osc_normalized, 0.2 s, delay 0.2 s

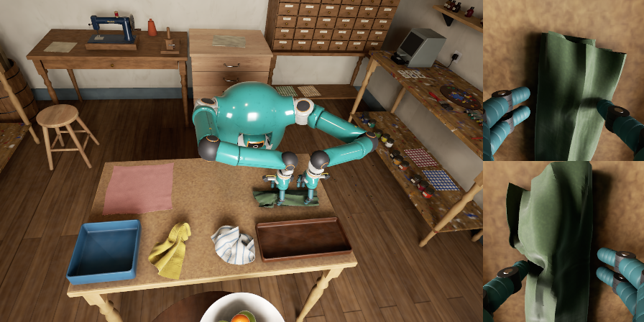R 416 66 34, -13 0 -99, -99 1 13, 74, tips 0 -46 146, 12 45 147, -12 45 147. L 421 188 35, -12 -1 -99, 99 0 -12, 74, tips 0 46 146, 12 -45 147, -12 -45 146. Base. Camera 1192 -266 1000, -71 14 -69, 13 99 7

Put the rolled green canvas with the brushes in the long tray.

[-0.011, -0.002, -0.028, 0.000, -0.074, 0.000, -0.08, 0.000, 0.008, 0.000, 0.000, -0.007, 0.000, 0.000, -0.007, 0.000, -0.012, 0.000, -0.028, 0.001, -0.083, -0.003, -0.08, 0.000, 0.000, 0.000, 0.000, 0.007, 0.000, 0.000, 0.007, 0.000, 0.000, 0.000, 0.000]
